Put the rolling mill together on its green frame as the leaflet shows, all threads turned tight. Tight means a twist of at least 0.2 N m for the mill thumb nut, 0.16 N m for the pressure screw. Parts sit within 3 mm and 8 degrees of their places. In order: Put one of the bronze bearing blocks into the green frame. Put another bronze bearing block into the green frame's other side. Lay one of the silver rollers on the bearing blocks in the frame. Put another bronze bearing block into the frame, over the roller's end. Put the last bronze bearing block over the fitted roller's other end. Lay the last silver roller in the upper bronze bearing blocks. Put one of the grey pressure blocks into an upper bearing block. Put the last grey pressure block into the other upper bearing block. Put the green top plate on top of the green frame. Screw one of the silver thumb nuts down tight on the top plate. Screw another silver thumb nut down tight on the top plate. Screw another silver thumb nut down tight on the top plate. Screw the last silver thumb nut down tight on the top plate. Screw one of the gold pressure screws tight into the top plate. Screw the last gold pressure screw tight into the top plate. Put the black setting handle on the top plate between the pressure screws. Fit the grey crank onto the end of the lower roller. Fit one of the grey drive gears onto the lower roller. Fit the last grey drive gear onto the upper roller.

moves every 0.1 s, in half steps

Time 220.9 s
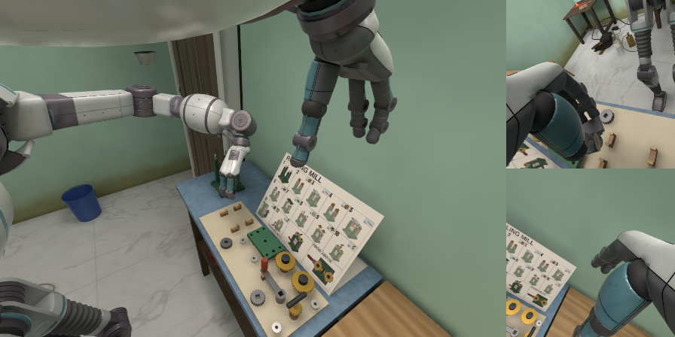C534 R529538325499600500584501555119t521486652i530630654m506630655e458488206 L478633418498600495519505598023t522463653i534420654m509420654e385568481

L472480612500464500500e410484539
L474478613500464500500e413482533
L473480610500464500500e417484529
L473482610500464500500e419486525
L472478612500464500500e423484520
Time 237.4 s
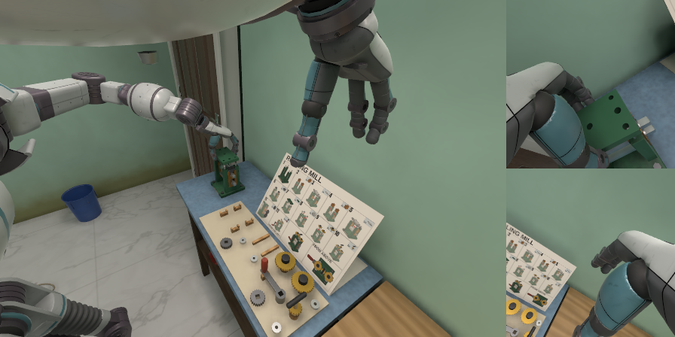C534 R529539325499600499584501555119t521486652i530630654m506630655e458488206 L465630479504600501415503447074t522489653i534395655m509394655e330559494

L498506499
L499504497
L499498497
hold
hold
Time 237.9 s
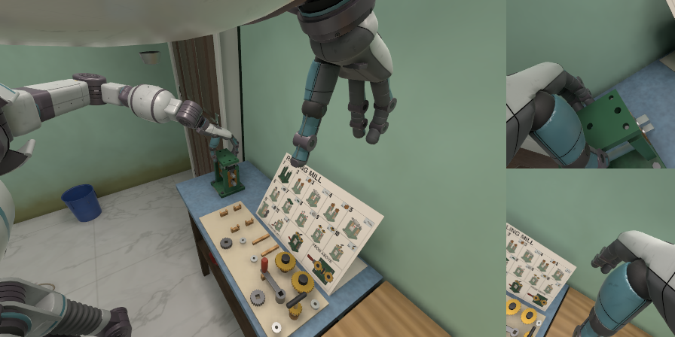C534 R529539325499600499584501555119t521486652i530630654m506630655e459488206 L465632479504600501415503447074t522489653i534395655m509394655e330560493

L499510497
L499524497
L498528499e504506500
L498514499e504500500
hold
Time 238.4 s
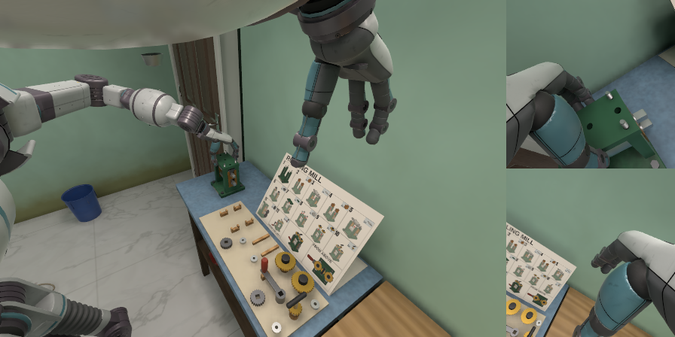C534 R529539326499600499584501555119t521486652i530630654m506630655e459488206 L465638479504600501415503447074t522489653i534395655m509394654e331561493

L499494497
hold
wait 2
L498500499t500485499i500508500m500507499
Lt500499500i500500501m500501500
Lt500501500i500499500m500499500
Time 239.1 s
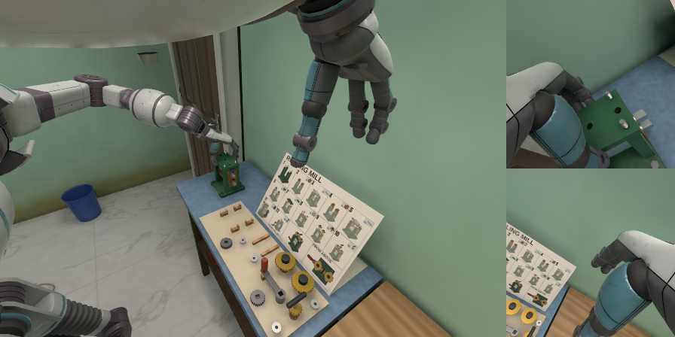C534 R529539325499600500584501555119t521486652i530630654m506630655e459488206 L465638479504600501415504447076t522490653i534394655m509394655e331562493

hold
Lt500501500i500500499m500499500
Li500499500
Lt500505500i500495500m500496500
Lt500506500i500493500m500493500
Li500496500m500494500
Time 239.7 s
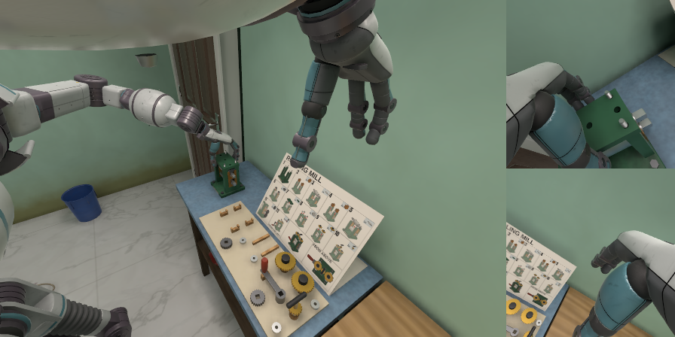C534 R529539325499600500584501555119t521486652i530630654m506630655e459488206 L465638478504600501415504447089t522496653i534387655m509387655e331562493

Lt500502500i499500500m500499500
L500492500i500502500
L500478500
L502462501
L500452500
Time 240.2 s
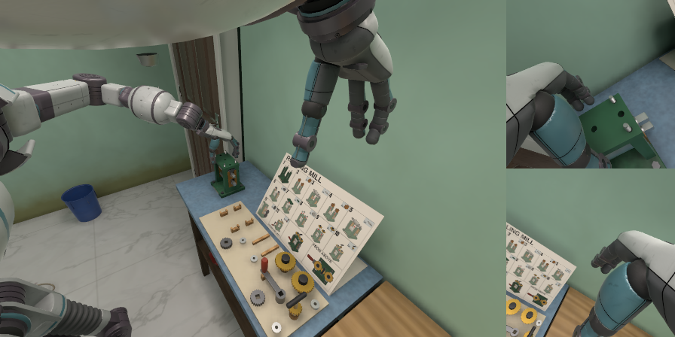C534 R529539325499600500584501555119t521486652i530630654m506630655e459488206 L465633479504600501415504447089t522497653i534388655m509387655e330560493

L500456500
L500466500
L502478501
L502488501
L500496500
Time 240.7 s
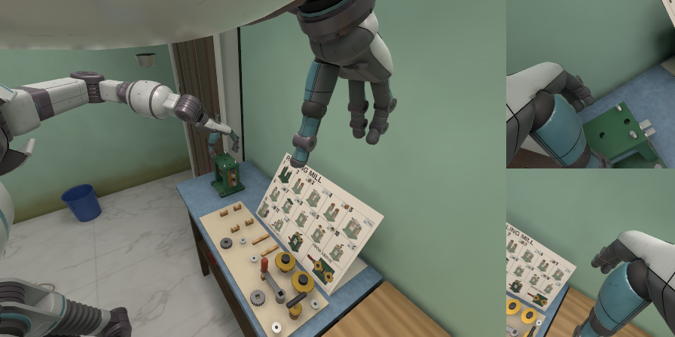C534 R529539325499600500584501555119t521486652i530630654m506630655e459488206 L465627479504600501415504447089t522497653i534388655m509387655e330558494

hold
hold
L505494478500498500500t500497500i500504500m500503500e515494500
L512490453500496500500t500494500i500507500m500507500e530494500
L521488419500494500500t500491500i500510500m500510500e550498501
L526494402499492502500t499489500i500511500m500511500e566506499
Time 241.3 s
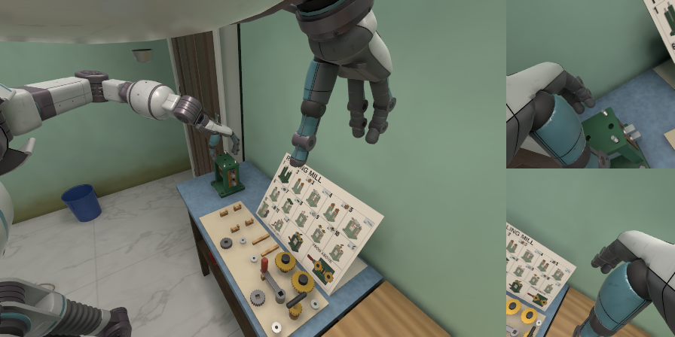C534 R529538325500600499584501555119t521486652i530630654m506630655e459487206 L468625468504600501417503444074t522490653i534396655m509395655e334557494

L529502390499492502500t499489500i500511500m500511500e580512497
L528510392501492503500t500490500i500511500m500511500e589516492
L527520391501492503500t500491500i500511500m500511500e593522487
L528518392499492502500t500491500i500511500m500511500e598522482
L528518392499490502500t500491500i500505500m500506500e602522478
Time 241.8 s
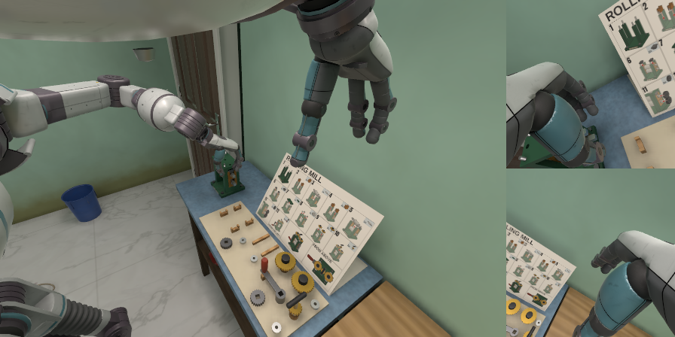C534 R529538325500600499584501555119t521486652i530630654m506630655e458487206 L475628441502600500421502438042t521475653i534414655m509413655e356562491

L527520391500490500500t500500499i500501500m500501500e604524472
L527518390502492501500t501494499i499504500m500505499e608526465
L527520390501492503500t500499500i500502500m500502500e608528459
L528522392499490502500t500496500e607530452
L528528394499490502500t500499500i500501500m500501500e602532447
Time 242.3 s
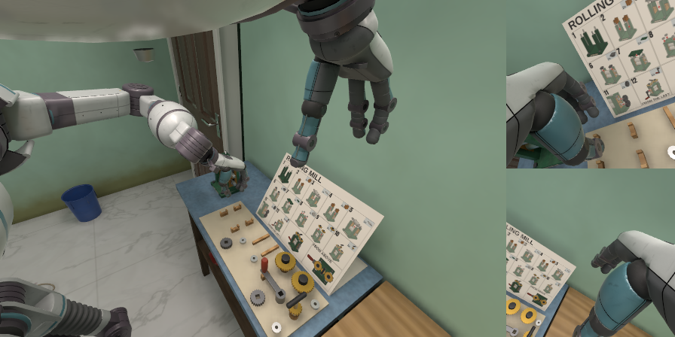C534 R529538325500600499584501555119t521486652i530630654m506630655e458487206 L482633414501600501427501432034t522470653i534416655m509416655e382568482

L525540400499492502500t500491498i499505499m500505498e598540443
L525550406500492500500t499500500i500499500m500499500e589546439
L521560418500492500500t500500501m500498500e572548442
L518558431500494500500m500497501e557544447
L511552450500496500500i500499500e540538459
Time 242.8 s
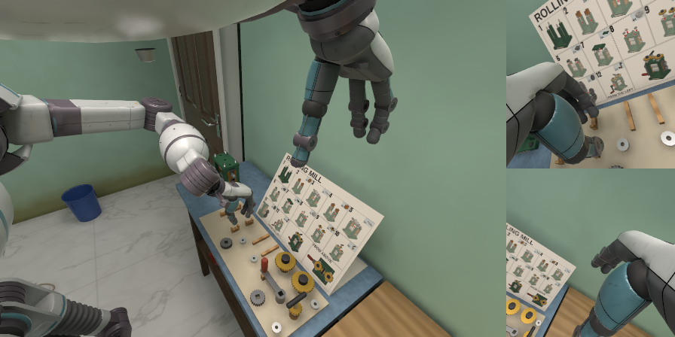C534 R529538325500600499584501555119t521486652i530630654m506630655e458487206 L487647393500600501431501427033t522469653i534416655m509416654e402579468

L506540468500498500500e526530472
L505520485
hold
L500502500500500500500
hold
hold
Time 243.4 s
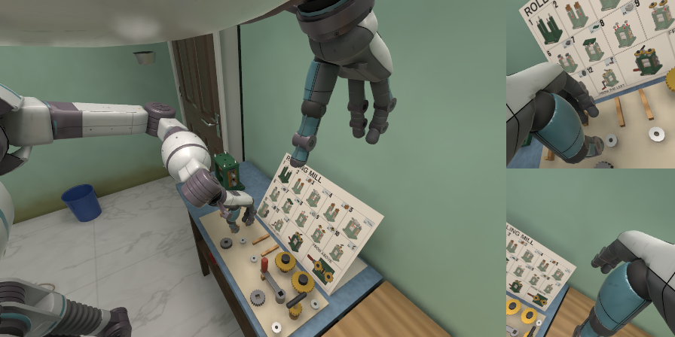C534 R529538325499600500584501555119t521486652i530630654m506630655e459488206 L488651390500600501432501427033t522468654i533416654m509416654e406583465

hold
hold
L499502502
hold
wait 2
L500520500
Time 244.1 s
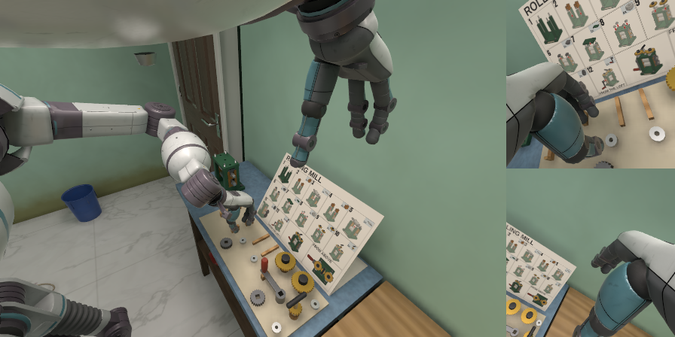C534 R529538325499600500584501555119t521486652i530630654m506630655e459488206 L488651390500600501432501427033t522468654i533416654m509416654e406583465

L500540500
L500564500e493530490
L504568502e493530490
L501568503e493530490
L498560499e494530493
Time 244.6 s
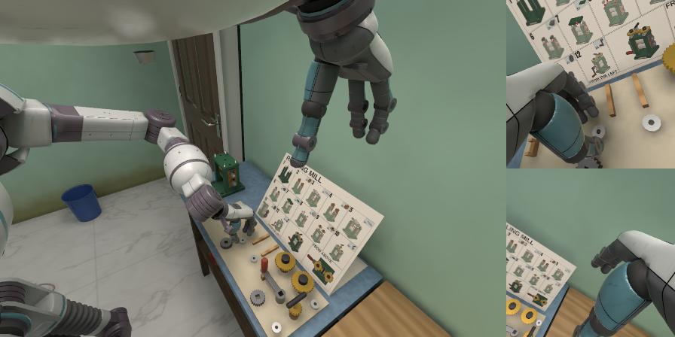C534 R529539325499600499584501555119t521486652i530630654m506630655e458487206 L488667391500600501432500427033t522468654i533416654m509416654e404590463

L500544500499498497500e496522494
L500530500
L499516502
hold
hold
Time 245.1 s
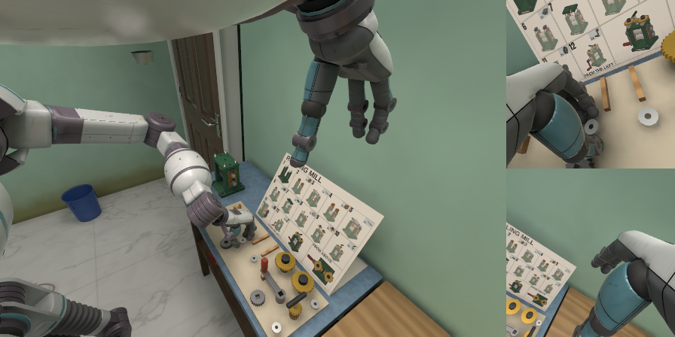C534 R529538325499600500584501555119t521486652i530630654m506630655e458487206 L488672391501600500433501426032t522468654i533416654m509416654e404593462

hold
Lt499497500i500501500m500502500
Lt499494500i500504500m500505500
Lm500505500
Lt500493499i500505500m500505500
Lt500492499i500505500m500505500
Li500505500m500505500
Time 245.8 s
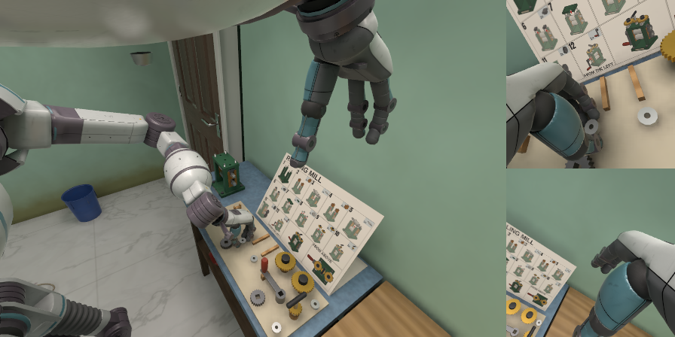C534 R529538325499600500584501555119t521486652i530630654m506630655e459488206 L488672390501600500433501426022t521464654i534422655m509422655e404593462

Lt500494500i500505500m500505500
Lt500497499i500501500m500501500
Lt500493498i500501499m500501499
Lt501489497i499502499m500503498
Lt501490497
